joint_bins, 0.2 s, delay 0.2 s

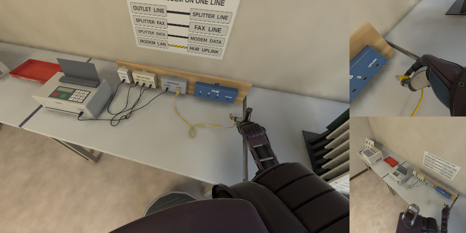R joints -21 28 21 109 11 -55 123, 399 -433 69, 82 18 -54, -9 -90 -44, 1, tips 13 29 104, 13 47 105, 6 38 53, -8 35 48, -18 35 44. Torso joints 686. Base. Head -19 55. Camera 118 -26 656, 54 -18 -82, -32 -95 0

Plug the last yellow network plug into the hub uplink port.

133 126 134 123 148 125 134 0 128 128 128 128 128 128 128 128 128 128 128 128 128 128 128 128 128 128 128 128 128
